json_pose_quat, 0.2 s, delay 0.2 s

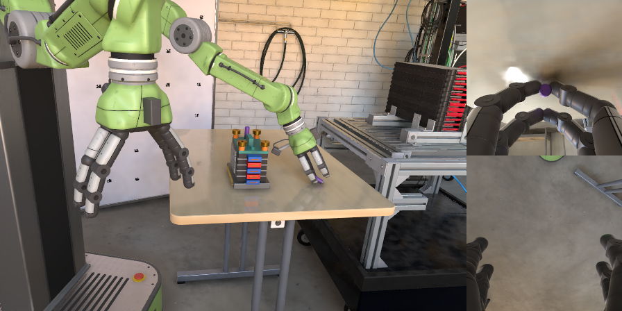R 410 -423 885, 0 0 -100, 61 79 0, 126, tips 18 -74 147, 18 74 147, -18 74 147, -18 -74 147. L 718 111 726, 54 0 -84, 0 100 0, 7, tips 18 12 146, 18 -11 145, -18 -6 144, -18 5 144. Base. Camera 606 -846 1099, -14 93 -33, 98 17 5
{"right": {"position": [0.410, -0.423, 0.885], "rotation": [0.000, 0.325, 0.946, 0.000], "gripper": 0.126, "thumb": [0.018, -0.074, 0.147], "index": [0.018, 0.074, 0.147], "middle": [-0.018, 0.074, 0.147], "ring": [-0.018, -0.074, 0.147]}, "left": {"position": [0.718, 0.111, 0.726], "rotation": [0.282, 0.000, 0.959, -0.002], "gripper": 0.007, "thumb": [0.018, 0.012, 0.146], "index": [0.018, -0.011, 0.145], "middle": [-0.018, -0.006, 0.144], "ring": [-0.018, 0.005, 0.144]}, "base": [0.000, 0.000, 0.000]}

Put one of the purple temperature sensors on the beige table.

{"left": {"position": [0.717, 0.111, 0.722], "rotation": [0.281, 0.000, 0.960, -0.002], "gripper": 0.010, "thumb": [0.018, 0.014, 0.146], "index": [0.018, -0.012, 0.145], "middle": [-0.018, -0.009, 0.144], "ring": [-0.018, 0.006, 0.144]}}
